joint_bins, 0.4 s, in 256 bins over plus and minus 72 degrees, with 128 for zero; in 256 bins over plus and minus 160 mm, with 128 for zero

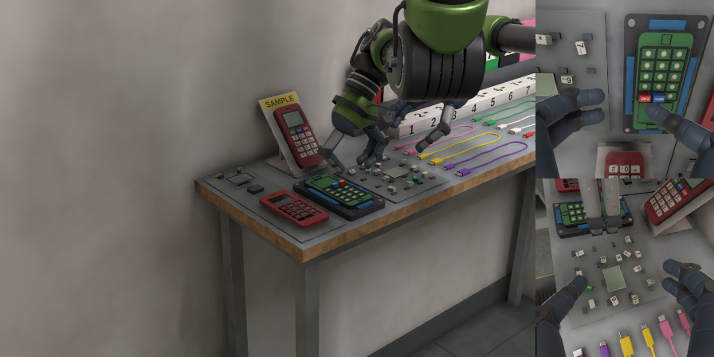R joints 8 -7 92 42 -114 -6, 413 -106 82, 31 65 -69, 95 -27 18, 85, tips 0 -51 146, 12 50 146, -12 50 146. L joints -37 7 79 -35 -107 -62, 420 37 40, 0 0 -100, 9 100 0, 40, tips 0 30 129, 12 -28 130, -12 -28 130. Torso joints 775. Base. Camera -349 811 534, 72 -54 -42, -61 -79 -3

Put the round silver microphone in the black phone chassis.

128 128 128 128 128 128 172 128 128 128 128 128 128 128 128 128 128 128 130 128 126 127 82 128 128 128 128 128 128 128 128 128 128 128 128 128
